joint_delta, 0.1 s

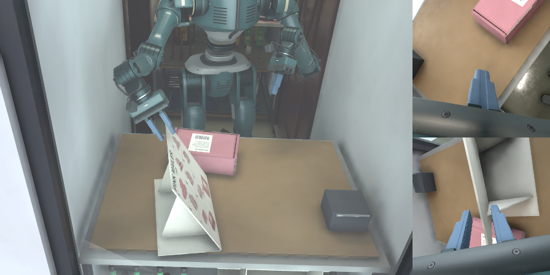R joints 64 28 0 42 46 -96 -1, 648 -395 1061, 36 45 -82, -13 -84 -52, 30. L joints 34 18 -33 122 38 -100 -36, 451 47 1048, 41 -40 -82, -91 -10 -41, 0. Torso joints 482. Base. Camera 1666 -609 1769, -78 26 -57, 29 96 4

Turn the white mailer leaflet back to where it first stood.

R496487497481495527492500 B500500500
